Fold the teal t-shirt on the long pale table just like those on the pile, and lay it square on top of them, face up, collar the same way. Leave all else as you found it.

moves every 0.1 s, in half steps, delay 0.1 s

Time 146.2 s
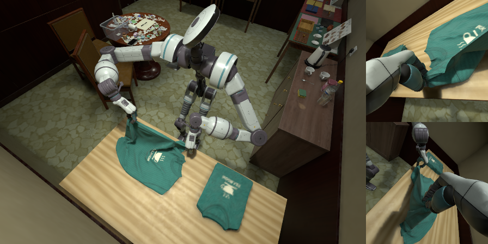C556 R423737410495599491587500451000t516558650i530571656m505576657e368702529 L523788383504600508512492599000t514445651i530437653m505427657e637752391

L497474499
L498472501
L498472501t512468484
L498468501i497520490
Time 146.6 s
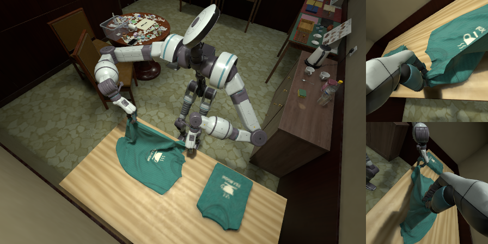C556 R423737410495599491587500451000t516558650i530571656m505576657e368702529 L523786383504600508512492599000t514444651i531437653m504429657e637752390

L497468499
L497466499
L499484503
L498486504
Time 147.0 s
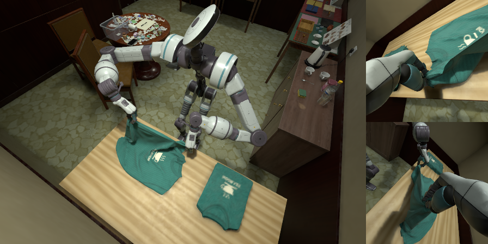C556 R423737409495599491587500451000t516558650i530571656m505576657e368702529 L523785383504600508512492599000t515443650i532436654m504429657e636752390

Li497522489m503519490
hold
L498484501500500500500i497522489m502519490
hold
